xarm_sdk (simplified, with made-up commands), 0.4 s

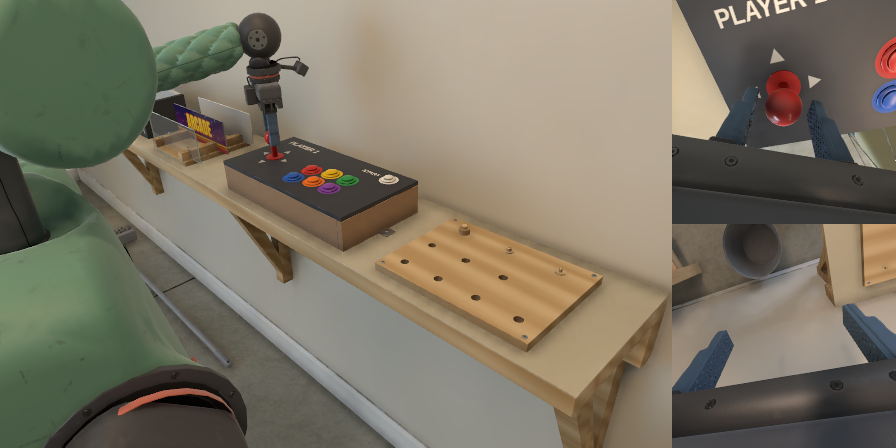R 657 -338 320, 0 0 -100, 0 100 0, 110. L 576 537 120, -1 0 -100, -37 -93 0, 50. Camera 60 -426 491, 50 72 -49, 80 -60 -7
right.set_servo_cartesian([656.9, -338.3, 320.2, -179.9, -0.1, -180.0])
right.set_gripper_position(850)
left.set_servo_cartesian([575.7, 536.9, 119.8, 179.8, 0.3, -21.6])
left.set_gripper_position(386)

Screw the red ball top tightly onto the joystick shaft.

right.set_servo_cartesian([656.9, -338.4, 320.1, -180.0, -0.2, -180.0])
left.set_servo_cartesian([571.7, 536.6, 173.3, 179.8, 0.2, -21.6])
left.set_gripper_position(540)
